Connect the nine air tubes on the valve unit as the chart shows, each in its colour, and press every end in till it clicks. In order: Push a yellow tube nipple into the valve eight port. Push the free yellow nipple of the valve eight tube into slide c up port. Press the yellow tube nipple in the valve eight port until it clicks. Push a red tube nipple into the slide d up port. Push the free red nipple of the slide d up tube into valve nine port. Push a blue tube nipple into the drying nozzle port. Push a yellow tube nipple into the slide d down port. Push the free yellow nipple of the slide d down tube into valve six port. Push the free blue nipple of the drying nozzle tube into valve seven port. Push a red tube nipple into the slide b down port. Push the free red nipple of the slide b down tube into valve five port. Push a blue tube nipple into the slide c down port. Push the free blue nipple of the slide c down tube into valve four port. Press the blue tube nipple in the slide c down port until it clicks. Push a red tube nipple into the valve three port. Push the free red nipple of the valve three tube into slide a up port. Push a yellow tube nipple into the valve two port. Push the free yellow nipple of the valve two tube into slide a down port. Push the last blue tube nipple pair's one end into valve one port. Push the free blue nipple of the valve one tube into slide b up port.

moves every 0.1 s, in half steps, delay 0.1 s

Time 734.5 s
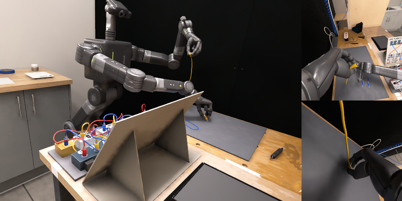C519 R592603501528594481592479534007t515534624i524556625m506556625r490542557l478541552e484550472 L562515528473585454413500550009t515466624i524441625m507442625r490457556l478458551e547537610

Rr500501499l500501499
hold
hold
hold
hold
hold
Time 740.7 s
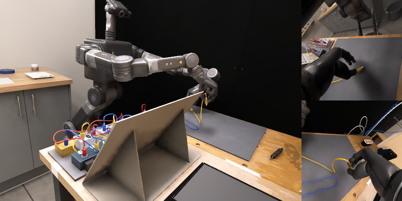C519 R578567470509600505600491497007t515534624i524556626m506556625r490543556l478542551e473533450 L577593532501600500599499516022t514472624i524434626m506434625r490458557l478459552e543544579

L496480498500460498500m500496500l501501506
L496484496500460496500r500500502
L496486496500460496500l500500504
L496488496498460496500r500500502l500500502
L496488496498460496500r500500502
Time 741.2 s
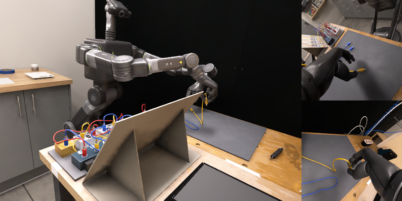C519 R578567470509600505600492497007t515534624i524556626m506556625r490543556l478542551e473533450 L576589531504600502587495549034t514477624i524429626m506429625r490459563l478461559e545548592

L496490494500460496500r500500502
L498490494500458496500r500500502
L498490494500458496500e500506538
L498490496500460496500
L496492496500460496500r500501501
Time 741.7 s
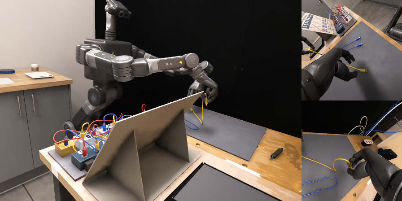C519 R578567470509600505600492497007t515534624i524556626m506556625r490543556l478542551e474533450 L576587529507600504563492577034t514477624i524429626m506429625r490459565l478461560e545551602

R496496500 L496492496500460496500
L496492494500460496500
L498490494500460494500
Rt501513496i498492497 L498492494500460494500
L498494494500460496500
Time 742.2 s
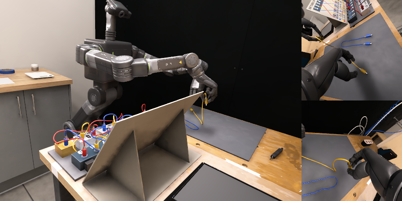C519 R578567470509600505600492497007t515534624i524556626m506556625r490543556l478542551e473533450 L576585528509599507532490594034t514477624i524429626m506429625r490460566l478461560e544553610

L496494494500460496500
L498492494500460496500
L496492494500460494500
L498494494500460494500
L496494496500460496500
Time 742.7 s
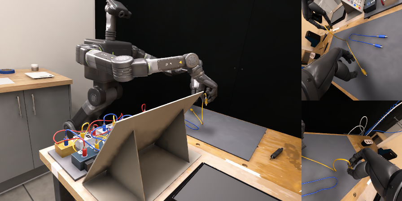C519 R578567470509600505600492497007t515534624i523556625m506556625r490543556l478542551e473533450 L576584527510599510497490599034t514477624i524429626m506429625r490460566l478461560e543554614

L498494494500460496500
L498494494500460496500
L498494494500462496500
L498494496500476496500
hold
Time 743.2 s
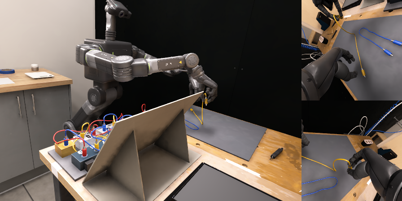C519 R578567470509600505600492497007t515534624i523556625m506556625r490543556l478542551e473533450 L576583526509599514463491592034t514477624i524429626m506429625r490460566l478461560e543554614

hold
L498498500500500500500
hold
L498496500500492500500
L496494498500476498500
L496494494500464496500
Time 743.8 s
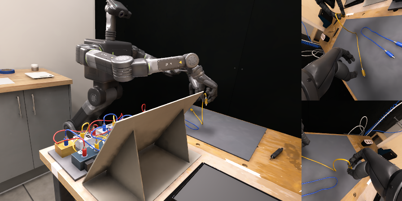C519 R578567470509600505600492497007t515534624i523556625m506556625r490543556l478542551e473533450 L577583526509599514458491590034t514477624i524429626m506429625r490460566l478461560e543554614

L498494494500460494500
R496480506502502500500 L498492494502460496500e504494476
R494450516506506502500 L498492494502460496500e504492474
R490422526508508504500 L498492494500460496500
R488414528508510506500 L498494496500460494500
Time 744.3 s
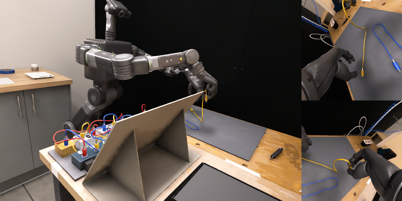C519 R577561472508599507600493494007t515534624i523556625m506556625r490543556l478542551e474531450 L576582524507598517429493570034t514477624i524429626m506429625r490460566l478461560e544554609

R490416528508510506500e514450518 L498494496502458494500
R492424526508508504500e514450518 L498494494502460496500
R492430518508508504500 L498492494500460496500
R490436514506506504500 L498492494500460496500
R492442506506506504500 L498492494500460496500
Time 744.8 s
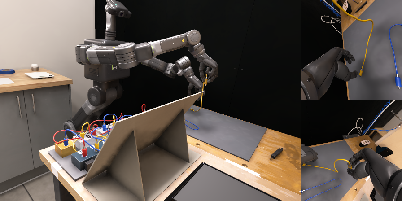C519 R575542479504599514599498486007t515534624i523556625m506556625r490543556l478542550e476520454 L576581523504598519409496540034t514477624i524429626m506429625r490460566l478461560e544554600

R492448492506506504500 L498494494502460496500
R494462480 L498494496502464496500
R496478468502502500500 L498494496502468496500
R496490464 L498494496500472496500
R498494464 L498496496500478496500
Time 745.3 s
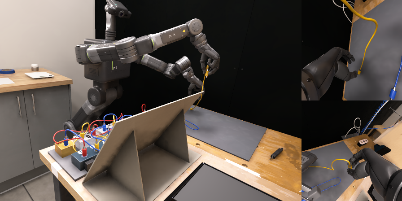C519 R574532474503598517598500483007t515534624i523556625m506556625r490543556l478542550e477514456 L576580522501598521400499509034t514477624i524429626m506429625r490460566l478461560e543554591

R498496468 L498496498500486498500
R498498472
R496498480 L498498502500498500500
L498498502
hold
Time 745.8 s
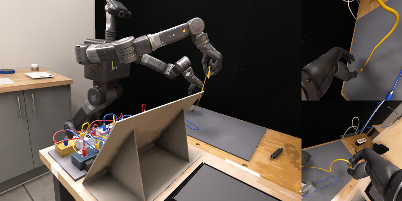C519 R574532467503598517598500483007t515534624i523556625m506556625r490543556l478542550e476514455 L576579521500598520400500500034t514477624i524429626m506429625r490460566l478461560e542553587

R498498502
hold
hold
hold
R498498502
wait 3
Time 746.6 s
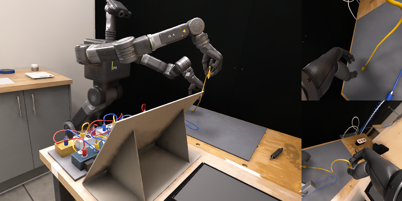C519 R574532467503598517598500483007t515534624i523556625m506556625r490543556l478542550e476514455 L576579521500598520400500500034t514477624i524429626m506429625r490460566l478461560e542554587

R498492502 L500516506506496500500
R498488502 L504534510510494500500
R498486502 L504546510514492500500
R496488502 L506546510514492500500e494506488
R496488502 L504542510512492500500
